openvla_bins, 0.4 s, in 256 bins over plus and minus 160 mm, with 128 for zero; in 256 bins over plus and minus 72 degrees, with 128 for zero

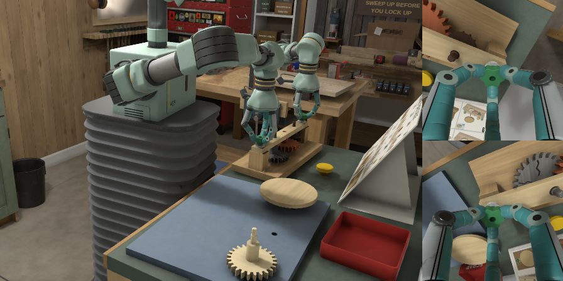R 148 -10 1270, -4 93 36, 99 0 11, 22, tips 0 -19 145, 16 10 146, -17 10 146. L 325 -94 1510, -4 93 35, -32 -35 88, 22, tips 0 19 145, 17 -9 146, -17 -10 146. Base. Camera 565, 4 -93 -35

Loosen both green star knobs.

128 128 128 128 125 127 13 128 128 128 128 128 128 128 128 127 128 129 127 128 125 127 13 128 128 128 128 128 128 127 129 129 128 128 128
